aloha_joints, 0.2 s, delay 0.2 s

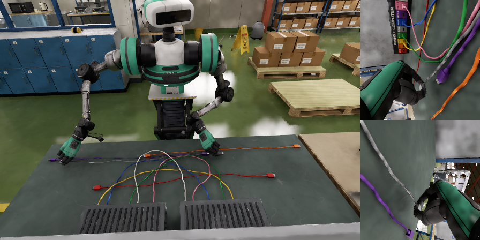R joints -39 66 7 106 -8 -45 38, 361 -571 38, 4 -70 -71, 100 6 0, 3, tips 15 35 124, 15 61 125, 7 44 67, -10 40 59, -21 40 53. L joints -10 24 -37 120 -44 -87 23, 342 228 37, 4 71 -70, -100 5 0, 2, tips 15 -35 124, 16 -61 126, 7 -44 66, -10 -40 59, -21 -41 53. Torso joints 337. Base. Camera 1079 38 795, -81 0 -59, 2 100 -3
[-0.180, 0.425, -0.639, 2.089, -0.771, -1.516, 0.403, 0.02, 0.015, -0.035, 0.124, 0.016, -0.061, 0.126, 0.007, -0.044, 0.066, -0.010, -0.040, 0.059, -0.021, -0.041, 0.053, -0.681, 1.148, 0.127, 1.847, -0.146, -0.787, 0.662, 0.03, 0.015, 0.035, 0.124, 0.015, 0.061, 0.125, 0.007, 0.044, 0.067, -0.010, 0.040, 0.059, -0.021, 0.040, 0.053, 0.337, 0.000, 0.000, 0.000]

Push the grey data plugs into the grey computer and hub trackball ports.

[-0.297, 0.738, -0.463, 2.282, -0.504, -1.289, 0.303, 0.00, 0.017, -0.052, 0.117, 0.019, -0.042, 0.119, 0.007, -0.044, 0.063, -0.010, -0.042, 0.056, -0.021, -0.042, 0.051, -0.929, 1.091, 0.333, 2.112, -0.166, -0.716, 0.490, 0.00, 0.018, 0.057, 0.115, 0.019, 0.039, 0.116, 0.007, 0.045, 0.063, -0.010, 0.041, 0.056, -0.021, 0.041, 0.052, 0.338, 0.000, 0.000, 0.000]
